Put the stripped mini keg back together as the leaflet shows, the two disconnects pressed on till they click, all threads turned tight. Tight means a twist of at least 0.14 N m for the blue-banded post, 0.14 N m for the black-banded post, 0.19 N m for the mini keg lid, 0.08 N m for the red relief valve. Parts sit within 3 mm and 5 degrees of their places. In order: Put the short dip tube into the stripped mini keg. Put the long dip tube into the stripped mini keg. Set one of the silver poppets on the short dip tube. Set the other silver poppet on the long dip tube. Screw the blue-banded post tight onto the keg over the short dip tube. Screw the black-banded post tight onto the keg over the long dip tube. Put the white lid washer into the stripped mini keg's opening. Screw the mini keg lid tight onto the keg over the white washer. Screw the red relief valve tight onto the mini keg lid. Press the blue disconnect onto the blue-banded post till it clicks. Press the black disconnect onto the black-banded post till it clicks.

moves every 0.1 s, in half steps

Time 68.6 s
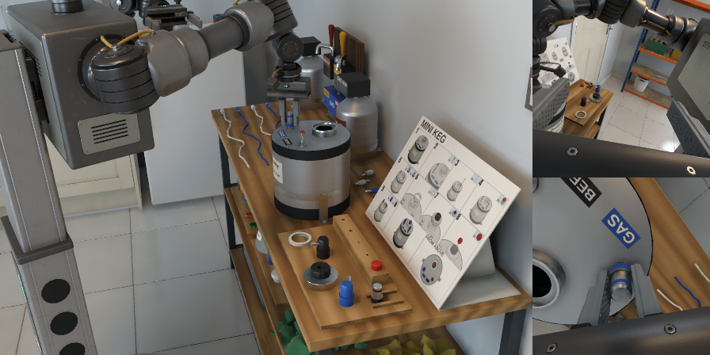C527 R515654638500600500408500539024e504568579 L444587652547511413413493452110e364624705

R502500498500606500500e502506498
R502500498500580500500
R500500498500546500500
hold
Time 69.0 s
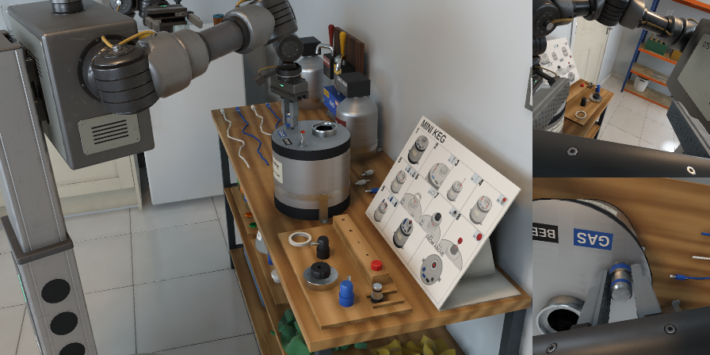C527 R515654638500600500445500584024e504570579 L444587652547511413413493452110e364624705

hold
R500500498500500500500
R500500498500500500510
hold
hold
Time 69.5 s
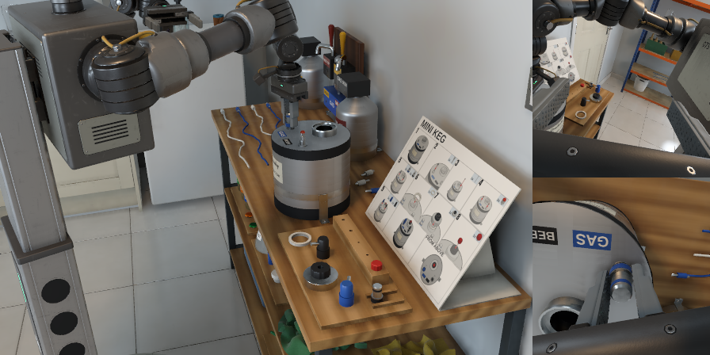C527 R515654637500600500446500584032e505570579 L444587652547511413413493452110e364624705

hold
R500500500500492500500
R500500502500450500500e498482500
R500500502500404500500
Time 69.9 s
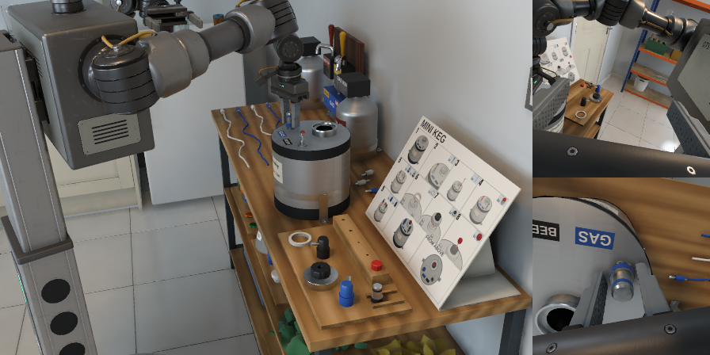C527 R515655637500600500442500581034e504569579 L444587652547511413413493452110e364624705

R500500500500380500500
R500500498500378500500
R500498498500378500500
R500498500500376500500
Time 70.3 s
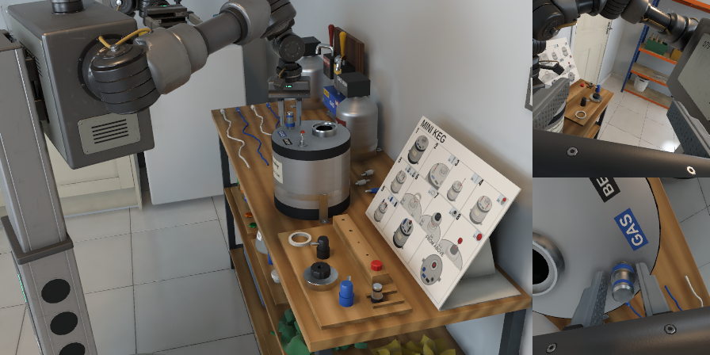C527 R515655637500600500400500510034e503564580 L444587652547511413413493452110e364624705

R500498500502376500500e498488500
R498500500502378500500e500498500
R500500498500378500500e500502500
R500500498500376498500e500500500
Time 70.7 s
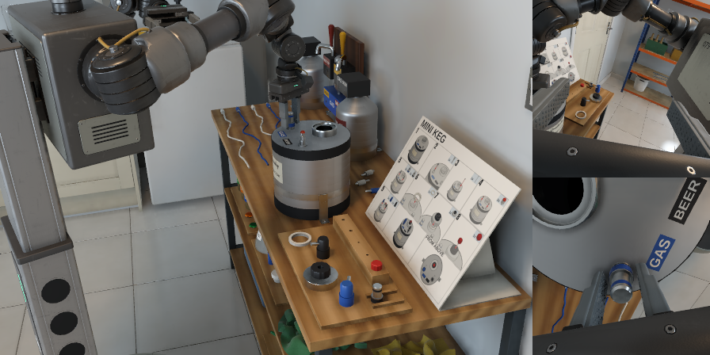C527 R515655637499600500439500421034e502562580 L444587652547511413413493452110e364624705

R500500500502378498500e502500498
R500500500500378500500e500502500
R500500500500374500500e500502500
R500500500500376500500e500502500
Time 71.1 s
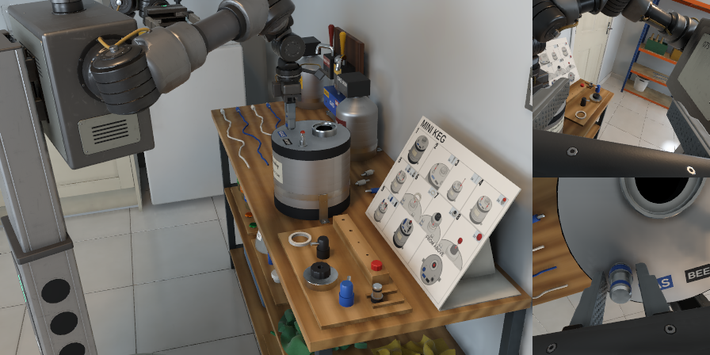C527 R515655637500600500512500401034e502562580 L444587652547511413413493452110e364624705

R500500500502376500500e502500498
R500500500502376500500e500498500
R500500498500376500500e500498498
R500500498500376498500e500500500
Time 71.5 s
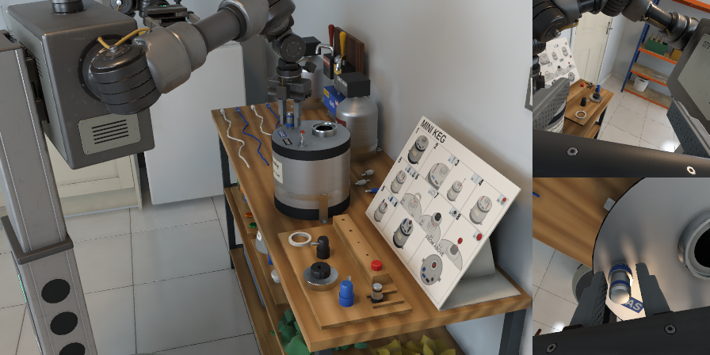C527 R515655637499600500585501447034e502562580 L444587652547511413413493452110e364624705

R500498500500376498500e500500500
R500498500500380500500e500500500
R500500500500400500500e500502500
R500500500500428500466
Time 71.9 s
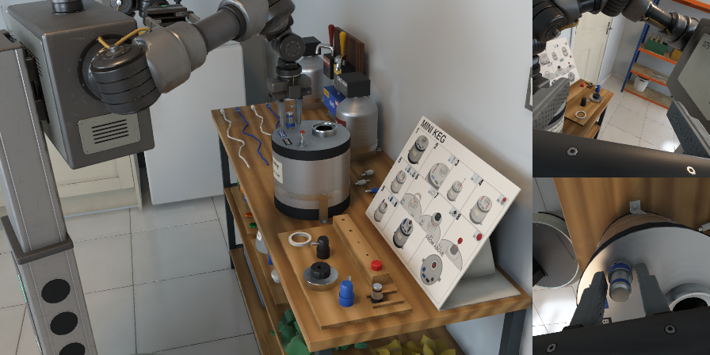C527 R515654637500600500595500532034e502562580 L444587652547511413413493452110e364624705

R500500500500462500500
R500498500500486500500
hold
R502498500500508500500
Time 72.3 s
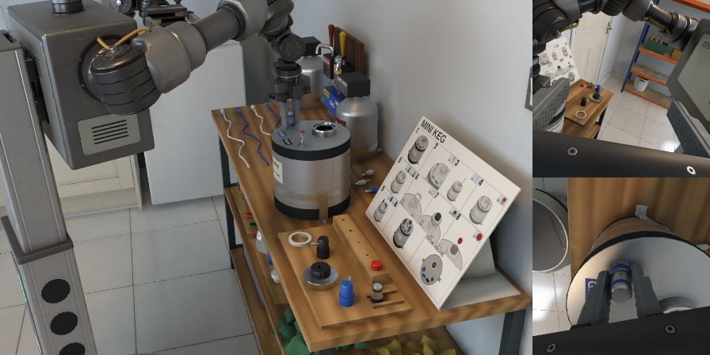C527 R515655637500600500584500554024e502562580 L444587652547511413413493452110e364624705

R502498500500550500500
R502498500500596500500
R502500500500620500500
R502500500500624500500
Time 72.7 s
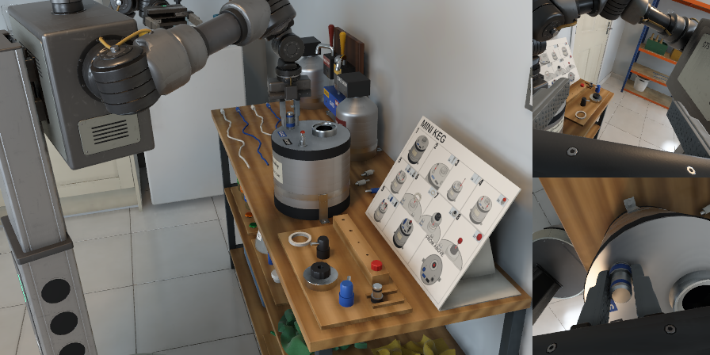C527 R515655637500600500600500501024e503565580 L444587652547511413413493452110e364624705

R502500500500626500500e509522496
R502500500500626500500e505508497
R502500500500626500500e500500500
R502500500500626500500e500500500
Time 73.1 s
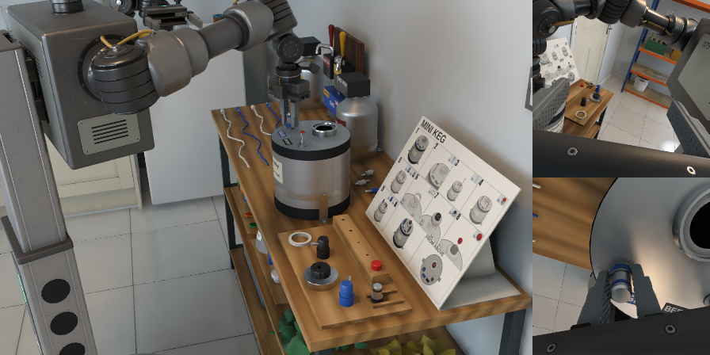C527 R515655637500600500563500422024e504568579 L444587652547511413413493452110e364624705

R502500498500626500500e500500500
R502500498500626500500e500500500
R502500498500624500500e500500500
R502500498500626500500e500502500
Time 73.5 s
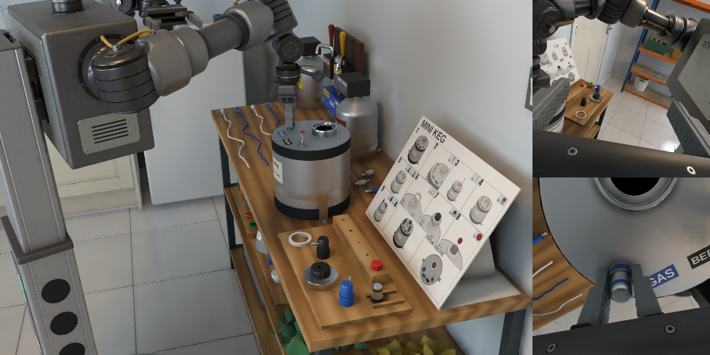C527 R515655638500600500479500402024e504568579 L444587652547511413413493452110e364624705

R502500498500626500500e500502500
R502500498500626502500e500502500
R502500498500624502500e500500500
R502500498500624500500e500500500
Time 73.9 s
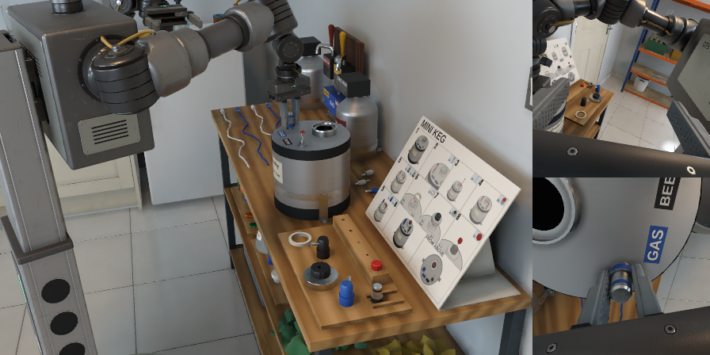C527 R515655638500600500416500446024e504568579 L444587652547511413413493452110e364624705

R502500498500624500500e500500500
R502500498500626502500e500498500
R502500498500624502500e500500500
R502500498500626502500e502506498
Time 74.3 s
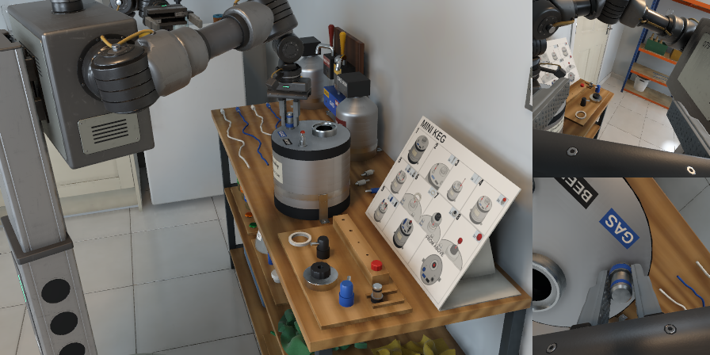C527 R515655638500600500409500542024e504568579 L444587652547511413413493452110e364624705

R500500498500622502500
R502500498500610500500
R500500498500570500500
R500500498
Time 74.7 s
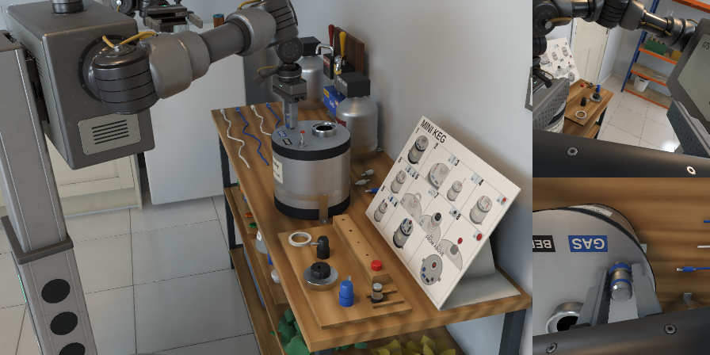C527 R515655638500600501456499590025e505572579 L444587652547511413413493452110e365624705

hold
R500500498500502500500
hold
hold
R500500498500500500514
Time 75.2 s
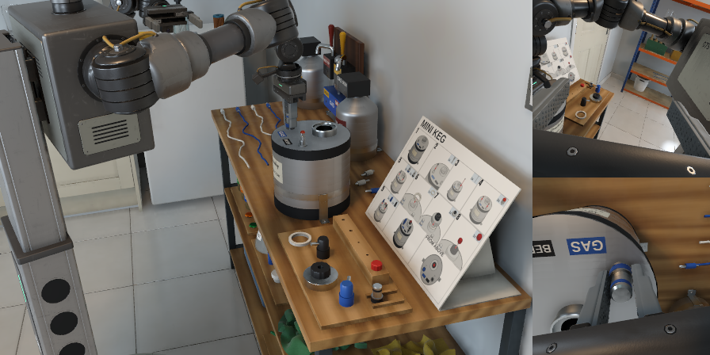C527 R515655638500600501461500592024e505572579 L444587652547511413413493452110e364624705

hold
hold
hold
R500496500
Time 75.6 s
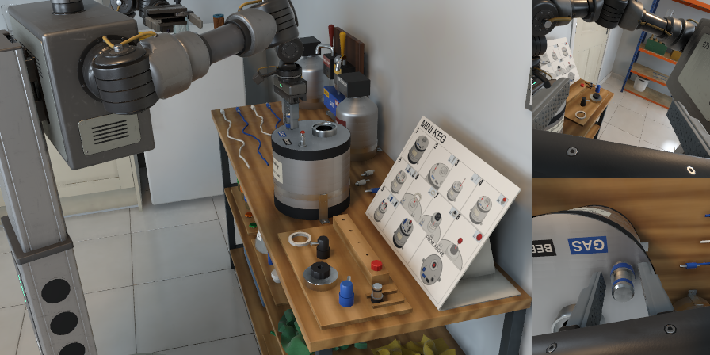C527 R515655637500600500462500592038e505572579 L444587652547511413413493452110e365624705

R500482502
R500464500e496464499
R499444496500498500500e500446492
R503432484500490500500e507432479
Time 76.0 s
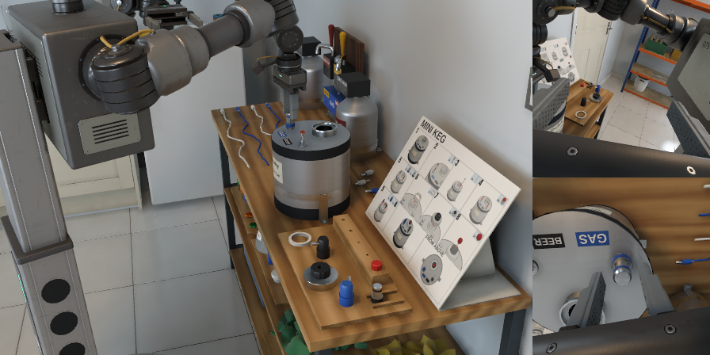C527 R515646637500600501460499592038e505565578 L444587652547511413413493452110e364624705

R510436453504470499500e540428437
R518446418506446499500e568432398
R522466390511424498500e580446370
R524486380513408497503
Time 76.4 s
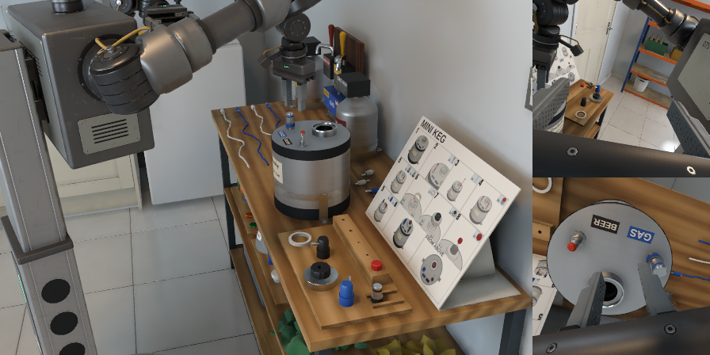C527 R519637620501600506425496567038e516552560 L444587652547511413413493452110e364624705

R525508377514394493500
R522522384513388488500
R520534392514386485500e541502370
R518540400514386483500e531510376
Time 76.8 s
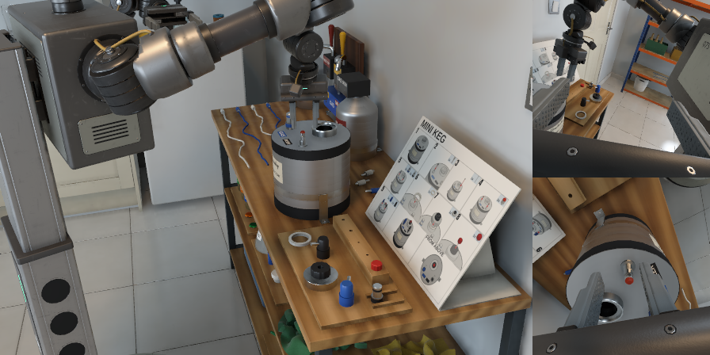C527 R523642596501599517400502492041e528550531 L444587652547511413413493452110e364624705

R518544401515386479500e523516378
R516544407515388477500
R516546409514386472500
R515548413515388469500
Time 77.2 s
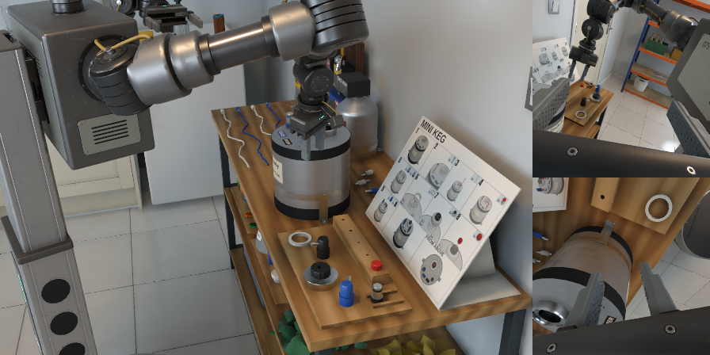C527 R526651576500596528440522423041e532555506 L444587652547511413413493452110e364624705

R514550417516390465500e496540389
R514548417514394462500
R514550417513396460500
R514552419513400460500
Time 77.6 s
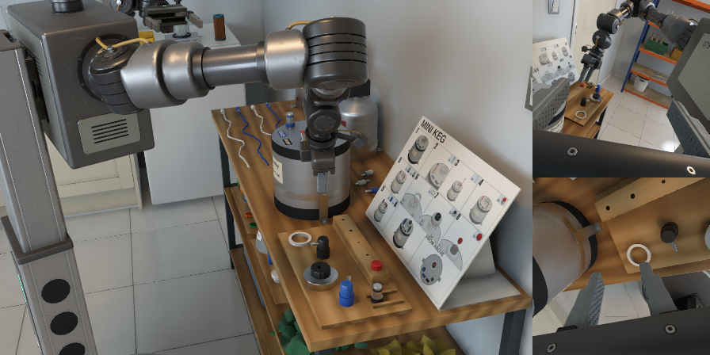C527 R529662559501593538516537409041e529564482 L444587652547511413413493452110e364623705

R514552419513402458500e464562392
R512552417514404456500e457556396
R513554415514408456500e450556401 Le500498502
R514558409514410454500e445552408 Le498498502
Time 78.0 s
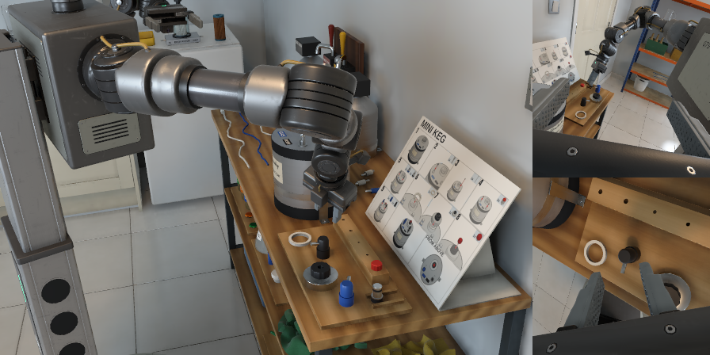C527 R532673542500588547578529445041e521576461 L444587652547511413413493452110e364623705

R512562406512416454500e444546420 Le498498502
R512558410512426456500e445538433
R510552418510440463500e454536449
R507538438506458473500e465524464
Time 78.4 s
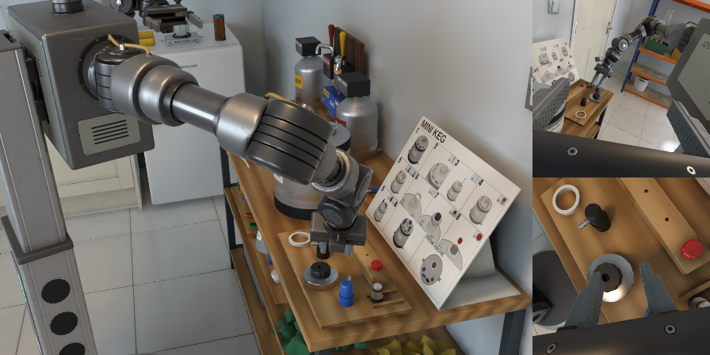C527 R534685523500584554599505492041e510585446 L444587652547511413413493452110e364623705

R505524460504474482500e482512482
R503510484502488492500e492506492
hold
hold
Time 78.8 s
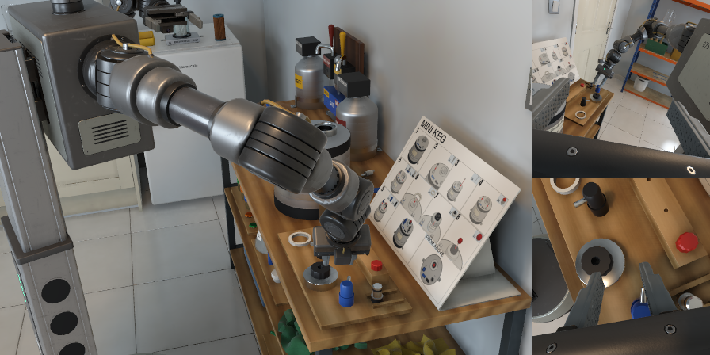C527 R535687520500584555600500500041e507587444 L444587652547511413413493452110e364623705

hold
R502502492492500500500
R505504485479500502491
R509506477463500500500
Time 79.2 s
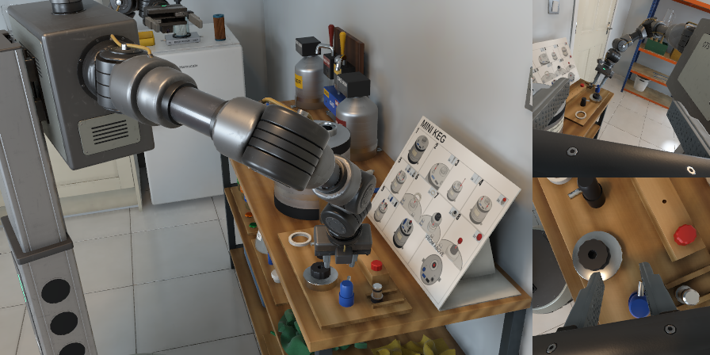C527 R536688518500589546600501500041e508586445 L444587652547511413413493452110e364623705

R510508472451500501500
R509508467445502500500
R509506467445502500500
R506504471455500500500
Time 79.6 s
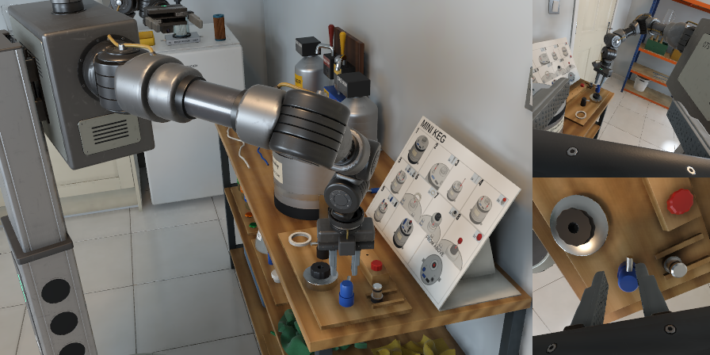C527 R537689511500599511600501499032e517584456 L444587652547511413413493452110e364623705

R507504477467500499500
hold
R501500496494500501500
R498500498
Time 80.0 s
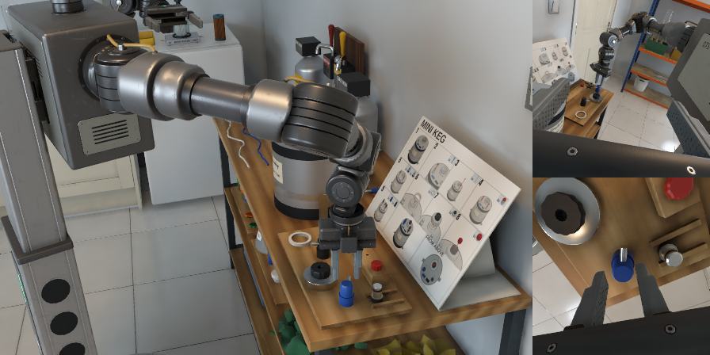C527 R538690509500600500600500499032e522584462 L444587652547511413413493452110e364623705

hold
hold
hold
R500500502500518500500
R501498504500538500500
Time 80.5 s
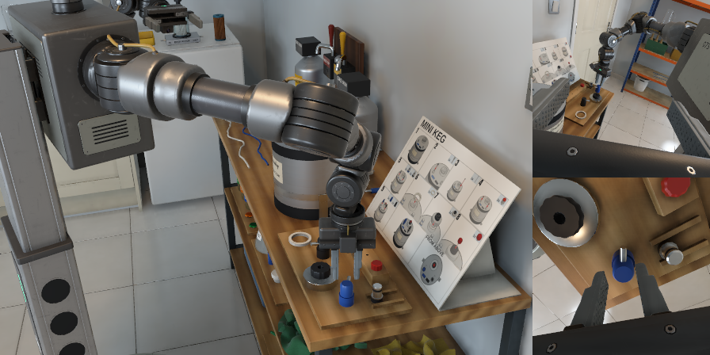C527 R538690509499600500600501494032e522584463 L444587652547511413413493452110e364623705

R500498508500568500500
R502498511498592500500e503502505
R502500509498612500500e503502505
R502498509500618498500e503506507
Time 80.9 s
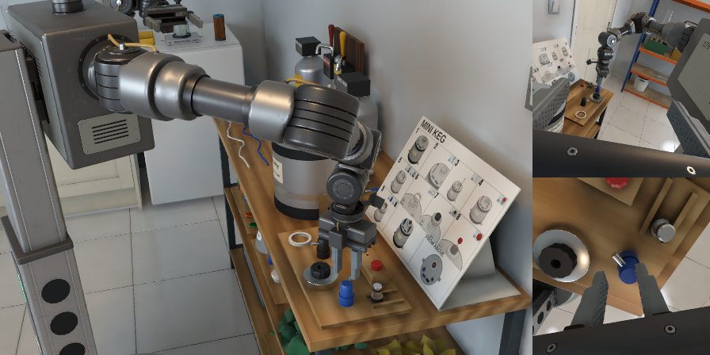C527 R539690511500600500571500429032e522585464 L444587652547511413413493452110e364623705

R500500508500616500500e503508507
R500500508500606500500
R502502509500582500500
R501502506500556500500
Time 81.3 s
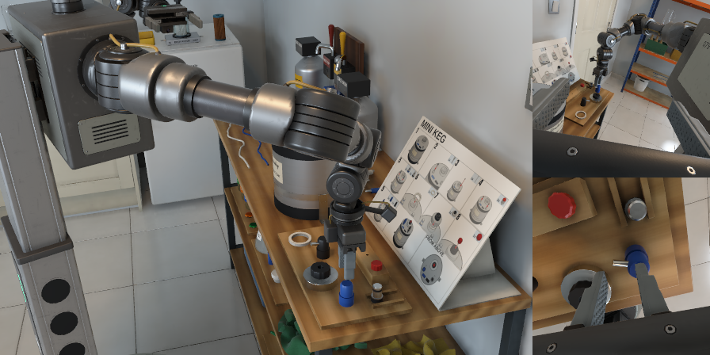C527 R539690513500600500511500401032e523587465 L444587652547511413413493452110e364623705

R501500504500528500500
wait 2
R500500500
R500500500500498500500
R507498497500486500500
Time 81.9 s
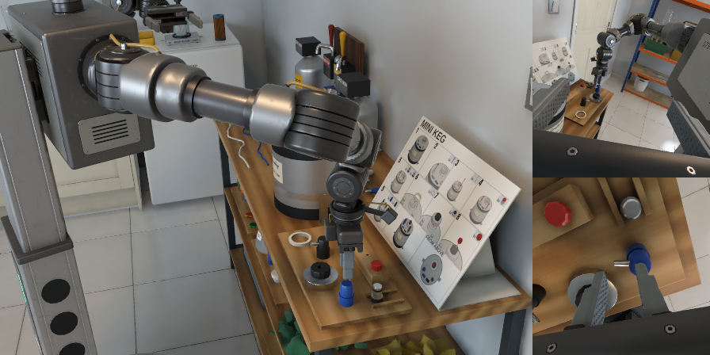C527 R539690513500600500503500400032e523587465 L444587652547511413413493452110e364623705

R513496495500468500500
R521494490500442500500
R525492489500418500500
R527492488500400500500e505480505
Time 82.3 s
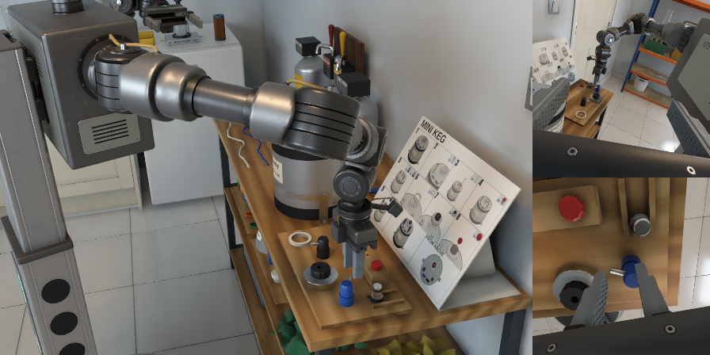C527 R543689511500600500541500409032e523586465 L444587652547511413413493452110e364623705

R529494488500390500500
R529494488500386500500
R529496488500386500500
R529500488500392498500
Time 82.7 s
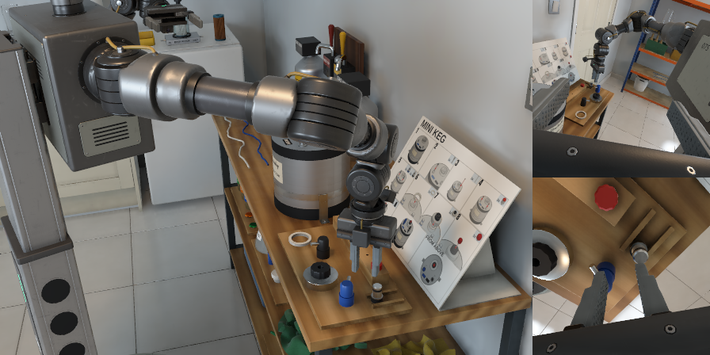C527 R548688509500600500590500457032e524583466 L444587652547511413413493452110e364624706

R529504488500404498500e501502504
R524504491500428500500e501506504
R518504494500454500500
R509504496500476500500
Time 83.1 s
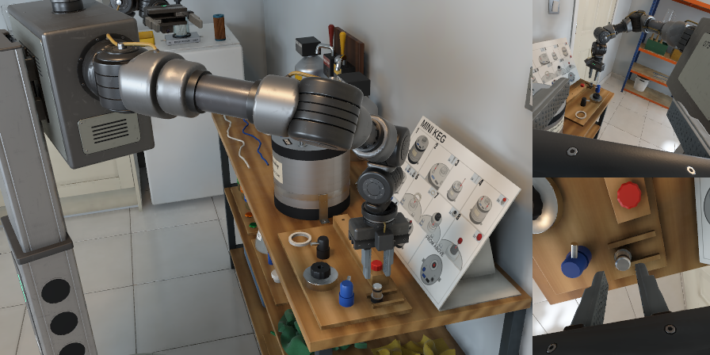C527 R554688507500600500599500516032e524583467 L444587652547511413413493452110e364623705

hold
hold
hold
R500516502
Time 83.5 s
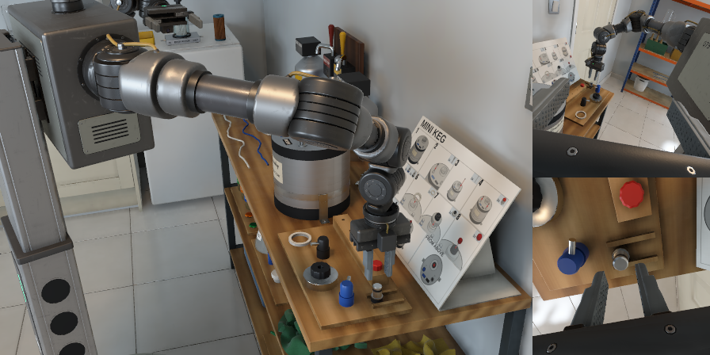C527 R554689507500600500597500523032e524583467 L444587652547511413413493452110e364623705

R499534504
R498548502
R500552500
R500548498
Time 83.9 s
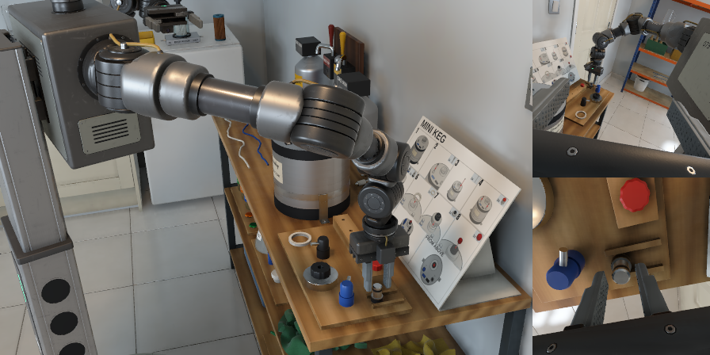C527 R554696507500600500597500523032e525588470 L444587652547511413413493452110e364623705

R498538500
R498520500
R500506500
hold
hold
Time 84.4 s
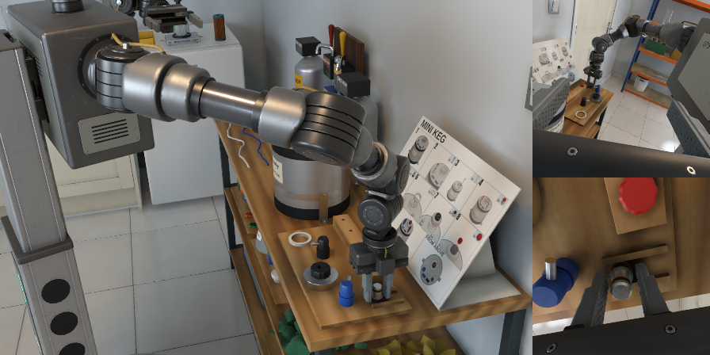C527 R554703507500600500597500523032e526591472 L444587652547511413413493452110e364623705

R500500500500500500468
hold
hold
hold
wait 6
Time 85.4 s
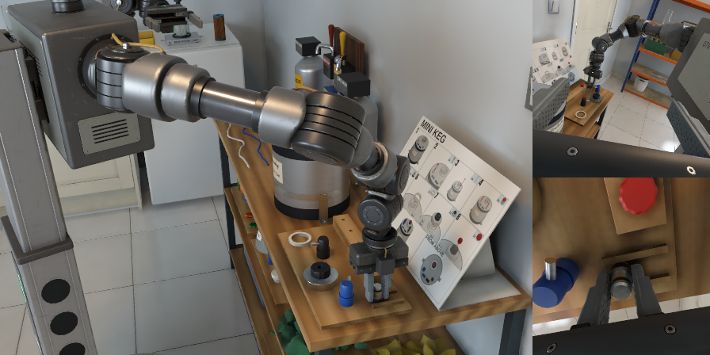C527 R554703507500600500597500523024e526591472 L444587652547511413413493452110e364623705

R500482500
R500464502
R499444506500498500500
R495430515500494500500
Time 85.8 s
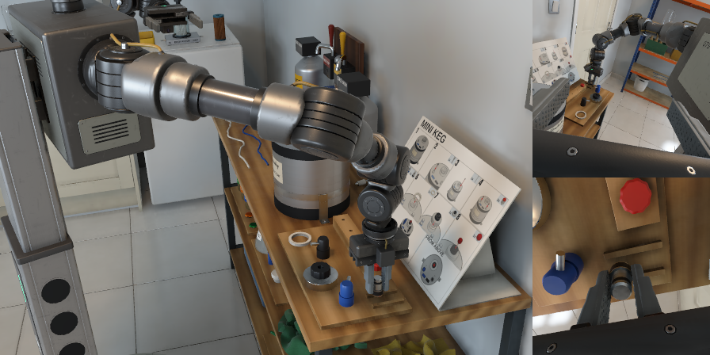C527 R554696508500600500597500523024e525588470 L444587652547511413413493452110e364623705

R488416534498488500500
R484406552498480500500e510446512
R481406569500472502500
R476410581500468502500
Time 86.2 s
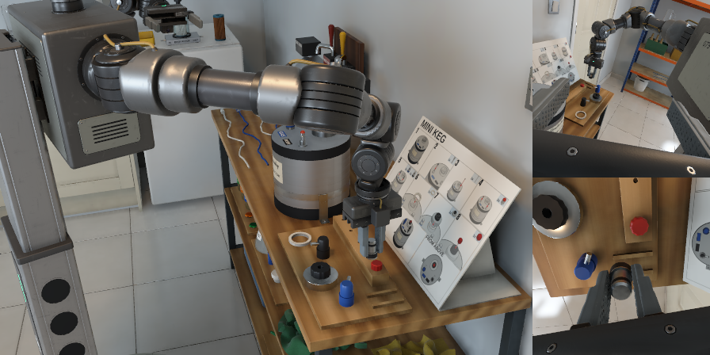C527 R551677518501600500593499536024e526577471 L444587652547511413413493452110e364623705

R470418588500466502500
R472422592500464500500
R468428597500460502500
R468434599500460502500
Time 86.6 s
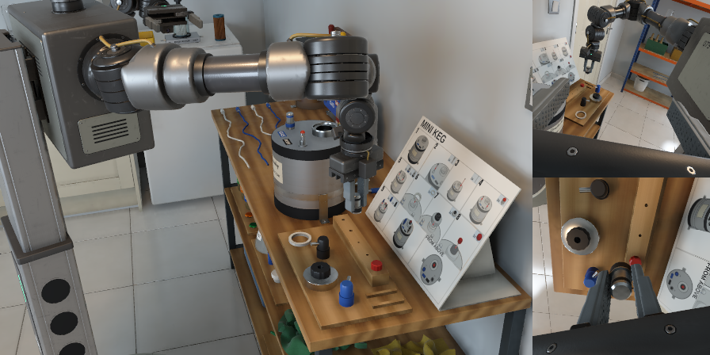C527 R546663534501600500582499557024e530569483 L444587652547511413413493452110e364623705

R467442601500460500500e513454589
R467446603500458500500e506436595
R464448607500458500500e500438602
R464450607500460500500e496454602
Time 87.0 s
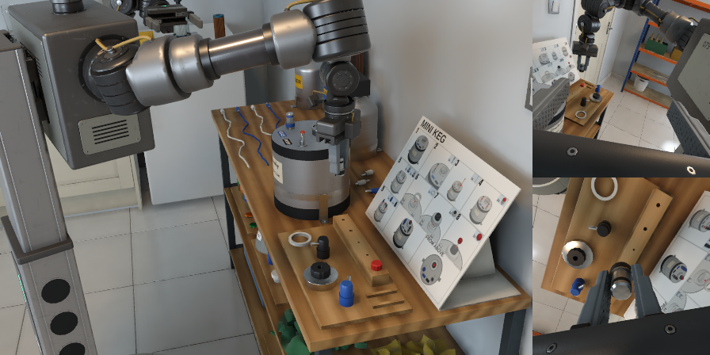C527 R538649558501600499559500581024e532557503 L444587652547511413413493452110e364623705

R463456611500462500500e492466603
R465462611500462502500e487474604
R465470613502464502500e481478604
R464476615502468500500
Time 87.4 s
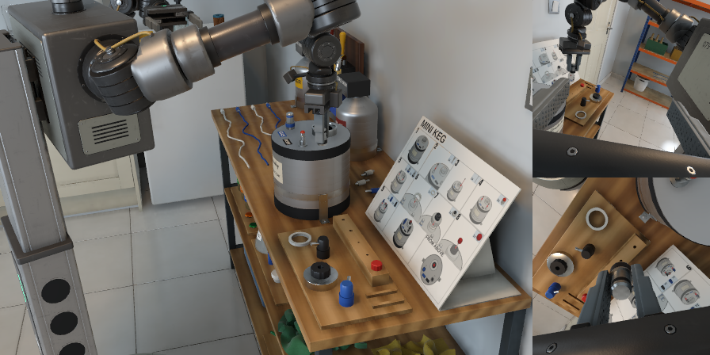C527 R532642579500600499537501593024e529551525 L444587652547511413413493452110e364623705

R467486605500474498500
R469492595500480500500
R478498573502486500500
R486502546502492500500
